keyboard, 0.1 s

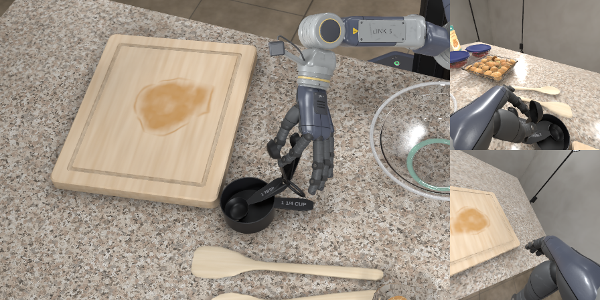R -178 1008 1338, 0 100 0, -93 0 -36, 96, tips 15 -12 123, 21 106 124, 4 106 125, -13 107 122, -28 104 102. L -13 1121 824, -57 78 -26, -40 1 92, 52, tips 20 -32 126, 20 -59 127, 4 -139 114, -16 -134 108, -36 -120 90. Camera 1264, -9 80 60, 99 11 0

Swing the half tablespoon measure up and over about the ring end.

L> d3 w1 k1 j2 x15
